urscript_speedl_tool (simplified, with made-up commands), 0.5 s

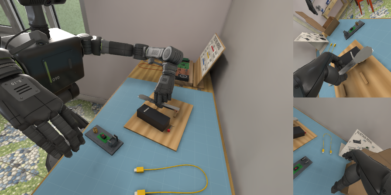R -184 258 197, 0 100 0, 91 0 -42, 96, tips 15 -12 123, 21 106 124, 4 106 125, -13 107 122, -28 104 102. L 91 412 500, 13 99 -6, 47 0 88, 15, tips 15 -31 124, 23 -61 125, 6 -61 125, -10 -41 57, -21 -41 52. Base. Camera 495, 3 61 79, 100 -5 0

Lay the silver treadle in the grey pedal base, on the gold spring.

right: speedl(in_tool([-0.001, 0.001, 0.000, 0.00, 0.00, 0.00]), a=5)
right: rq_move(0)
right: set_thumb([0.000, 0.000, 0.000])
right: set_index([0.000, 0.000, 0.000])
right: set_middle([0.000, 0.000, 0.000])
right: set_ring([0.000, 0.000, 0.000])
right: set_little([0.000, 0.000, 0.000])
left: speedl(in_tool([0.154, -0.229, -0.029, 0.02, 0.01, 0.10]), a=5)
left: rq_move(254)
left: set_thumb([0.000, 0.000, 0.000])
left: set_index([0.000, 0.000, 0.000])
left: set_middle([0.000, 0.000, 0.000])
left: set_ring([-0.002, -0.001, -0.001])
left: set_little([-0.001, -0.002, -0.002])
set_base([0.000, 0.000, 0.000])
